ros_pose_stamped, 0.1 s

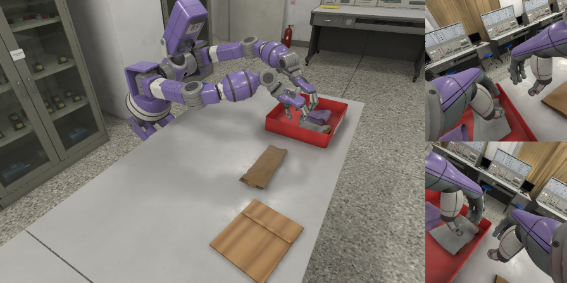R 756 -3 945, 12 17 -98, 98 13 14, 31, tips 15 24 124, 21 70 126, 4 70 125, -13 70 122. L 756 76 944, 9 -30 -95, -98 14 -14, 32, tips 15 -23 125, 21 -70 125, 4 -70 125, -13 -70 121. Base. Camera 1030 -1008 1543, -47 66 -59, 83 55 -4
right_pose: {position: {x: 0.7562, y: -0.0033, z: 0.9447}, orientation: {x: -0.651, y: -0.752, z: -0.106, w: 0.011}}
right_gripper: {position: 0.0314}
right_thumb: {thumb_x: 0.0151, thumb_y: 0.0236, thumb_z: 0.1241}
right_index: {index_x: 0.0209, index_y: 0.0701, index_z: 0.1256}
right_middle: {middle_x: 0.0041, middle_y: 0.0700, middle_z: 0.1254}
right_ring: {ring_x: -0.0129, ring_y: 0.0700, ring_z: 0.1219}
left_pose: {position: {x: 0.7562, y: 0.0764, z: 0.9438}, orientation: {x: 0.640, y: -0.752, z: 0.144, w: 0.062}}
left_gripper: {position: 0.0316}
left_thumb: {thumb_x: 0.0151, thumb_y: -0.0235, thumb_z: 0.1246}
left_index: {index_x: 0.0210, index_y: -0.0701, index_z: 0.1251}
left_middle: {middle_x: 0.0041, middle_y: -0.0701, middle_z: 0.1254}
left_ring: {ring_x: -0.0127, ring_y: -0.0704, ring_z: 0.1212}
base: {forward: 0.0000, left: 0.0000, turn_left: 0.000}

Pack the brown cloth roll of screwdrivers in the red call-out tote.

right_pose: {position: {x: 0.7563, y: -0.0033, z: 0.9446}, orientation: {x: -0.651, y: -0.751, z: -0.107, w: 0.011}}
right_gripper: {position: 0.0317}
right_thumb: {thumb_x: 0.0151, thumb_y: 0.0237, thumb_z: 0.1242}
right_index: {index_x: 0.0209, index_y: 0.0703, index_z: 0.1254}
right_middle: {middle_x: 0.0041, middle_y: 0.0705, middle_z: 0.1253}
right_ring: {ring_x: -0.0127, ring_y: 0.0699, ring_z: 0.1216}
left_gripper: {position: 0.0317}
left_thumb: {thumb_x: 0.0149, thumb_y: -0.0232, thumb_z: 0.1245}
left_middle: {middle_x: 0.0041, middle_y: -0.0705, middle_z: 0.1253}
base: {forward: -0.0003, left: -0.0320, turn_left: 0.005}
